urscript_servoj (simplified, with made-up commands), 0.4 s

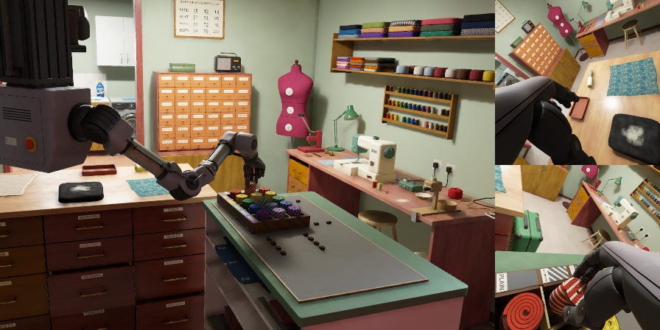R joints 35 32 82 35 -82 -7, 614 -486 1004, -1 1 -100, 100 6 -1, 37, tips 15 21 124, 23 73 126, 5 73 125, -12 42 56, -28 40 51. L joints 18 138 119 125 -51 25, 416 414 1378, 0 0 -100, -100 0 0, 96, tips 15 12 123, 26 -105 124, 5 -106 125, -16 -106 122, -40 -102 103. Torso joints 803. Base. Camera -1081 -1236 1545, 88 40 -24, 42 -91 3
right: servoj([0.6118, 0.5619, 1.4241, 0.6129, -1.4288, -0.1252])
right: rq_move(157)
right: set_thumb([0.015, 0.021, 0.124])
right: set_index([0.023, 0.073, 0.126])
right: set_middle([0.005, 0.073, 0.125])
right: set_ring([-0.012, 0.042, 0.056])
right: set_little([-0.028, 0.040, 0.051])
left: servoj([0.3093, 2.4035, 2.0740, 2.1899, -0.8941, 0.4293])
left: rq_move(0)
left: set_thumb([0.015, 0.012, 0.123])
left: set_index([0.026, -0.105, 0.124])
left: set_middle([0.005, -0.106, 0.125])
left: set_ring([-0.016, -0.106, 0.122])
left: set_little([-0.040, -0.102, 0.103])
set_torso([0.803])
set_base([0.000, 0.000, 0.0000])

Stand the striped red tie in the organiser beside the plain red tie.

right: servoj([0.5781, 0.5453, 1.3864, 0.6021, -1.3610, -0.1473])
right: rq_move(193)
right: set_thumb([0.015, 0.022, 0.124])
right: set_index([0.023, 0.072, 0.125])
right: set_little([-0.027, 0.040, 0.051])
